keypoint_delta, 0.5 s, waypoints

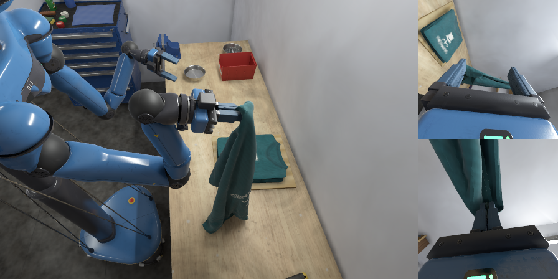R 90 425 383, 97 21 12, -10 -8 99, 7. L -136 675 863, 91 18 -37, 16 -98 -10, 94. Base. Camera 1991, 2 81 58, 100 -3 0

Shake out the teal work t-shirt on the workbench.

R500408503505454505505456496 L523504453475478469494481460 B500500500
